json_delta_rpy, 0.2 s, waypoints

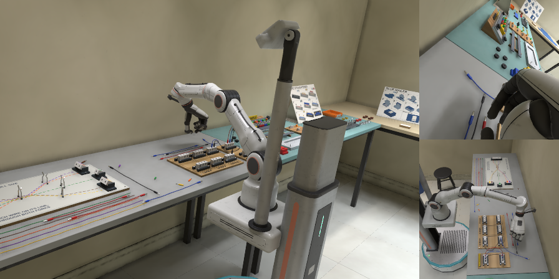R 739 -307 84, -5 1 -100, -14 -99 0, 6, tips 24 47 155, 25 87 157, 9 62 105, -14 57 94, -30 56 85. Base. Camera -760 1368 785, 60 -74 -31, -74 -66 12

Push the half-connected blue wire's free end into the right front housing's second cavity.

{"arm": {"position": {"x": 11.3, "y": -2.2, "z": -1.2}, "rotation": {"roll": -0.9, "pitch": -5.4, "yaw": -7.0}, "thumb": {"thumb_x": -0.7, "thumb_y": 0.8, "thumb_z": 0.0}, "index": {"index_x": -0.1, "index_y": 0.1, "index_z": -0.3}, "middle": {"middle_x": -0.1, "middle_y": 0.2, "middle_z": 0.4}, "ring": {"ring_x": 0.0, "ring_y": 0.2, "ring_z": -0.4}, "little": {"little_x": -0.4, "little_y": 0.2, "little_z": -0.3}}, "base": {"forward": -0.1, "left": 0.1, "turn_left": 0.0}}
